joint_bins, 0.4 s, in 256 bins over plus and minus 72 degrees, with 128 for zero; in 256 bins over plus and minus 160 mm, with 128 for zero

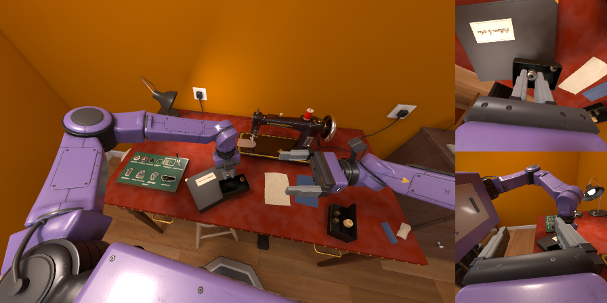R joints 138 54 26 121 49 -68 73, 382 -72 332, -21 97 -7, 98 22 1, 94. L joints 99 37 68 103 78 82 66, 463 107 115, -10 -10 -99, 48 -88 4, 19. Torso joints 732. Base. Camera 125 19 693, 61 16 -78, 26 -97 0

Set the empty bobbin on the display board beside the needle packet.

128 128 128 128 128 128 128 255 139 150 116 131 125 133 72 36 128 128 128 128
